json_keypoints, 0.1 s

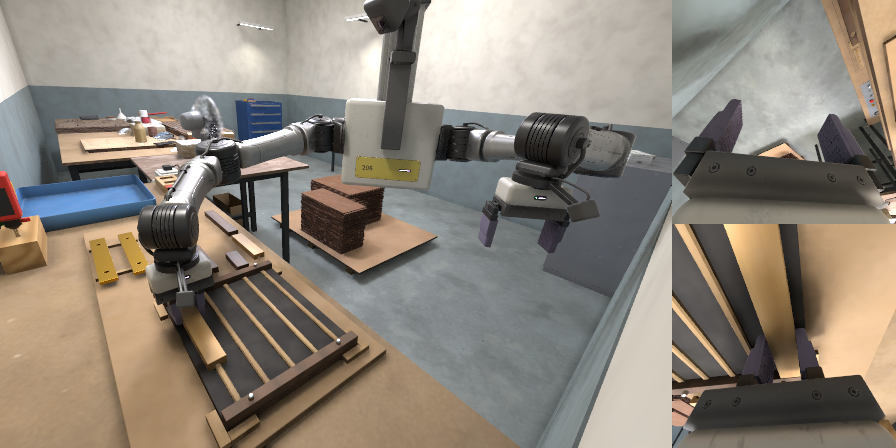R 664 -382 42, 0 1 -100, 73 -68 -1, 29. L 577 204 209, 0 0 -100, 0 -100 0, 94. Base. Camera 1082 -73 436, -91 -8 -41, -11 99 5
{"right": {"points": [663.6, -382.5, 161.6, 645.7, -364.8, 41.7, 681.6, -398.3, 41.5]}, "left": {"points": [577.4, 203.6, 329.5, 577.4, 146.6, 209.5, 577.4, 260.6, 209.5]}, "base": [0.0, 0.0, 0.000]}

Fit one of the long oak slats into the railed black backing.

{"right": {"points": [664.1, -381.6, 160.2, 640.5, -359.5, 40.3, 687.4, -403.2, 40.1]}, "left": {"points": [577.3, 203.4, 329.4, 577.4, 146.4, 209.4, 577.3, 260.4, 209.4]}}
